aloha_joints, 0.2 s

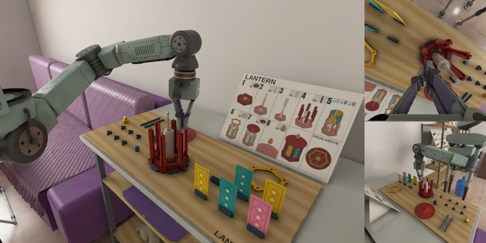R joints -29 108 74 104 67 102 75, 629 -198 171, -2 2 -100, -42 91 3, 2. Torso joints 578. Base. Camera 147 -607 480, 69 59 -43, 65 -76 0
[-0.514, 1.890, 1.288, 1.823, 1.172, 1.776, 1.317, 0.02, 0.578, 0.000, 0.000, 0.000]

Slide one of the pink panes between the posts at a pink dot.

[-0.515, 1.883, 1.291, 1.828, 1.178, 1.771, 1.315, 0.00, 0.579, 0.000, 0.000, 0.000]
